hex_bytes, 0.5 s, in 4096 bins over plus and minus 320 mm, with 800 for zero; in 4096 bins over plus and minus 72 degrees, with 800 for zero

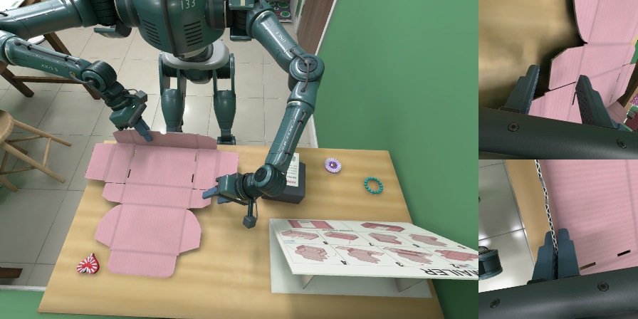R -283 583 398, 35 89 -28, -7 -27 -96, 3. L -68 617 207, -69 72 4, -72 -69 5, 45. Base. Camera 670, 1 88 48, 100 -1 0

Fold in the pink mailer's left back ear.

7CC7F087F89C801841FEF7FD88B8C37F47FE800970800800800
